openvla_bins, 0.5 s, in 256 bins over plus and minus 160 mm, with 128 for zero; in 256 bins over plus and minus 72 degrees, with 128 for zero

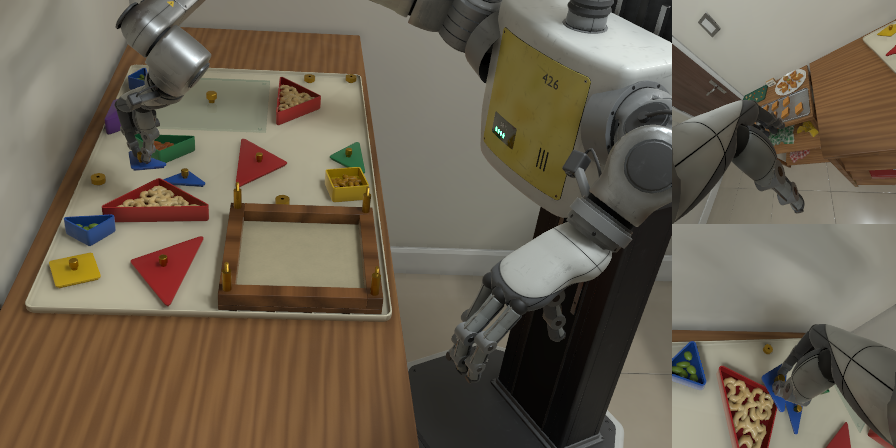R -338 -125 1378, -6 81 58, -72 -43 54, 2, tips 16 37 134, 17 61 135, 7 49 68, -11 47 60. L 184 125 853, -6 82 57, 90 -20 39, 104, tips 9 10 133, 25 -112 135, 6 -113 135, -11 -113 131. Base. Camera 810, 6 -82 -57

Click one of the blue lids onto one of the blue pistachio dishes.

98 157 86 131 97 107 0 128 128 128 128 128 128 128 128 128 128 128 128 128 128 128 128 128 128 255 128 128 128 128 128 128 128 128 128 128 128 128 128 128 128
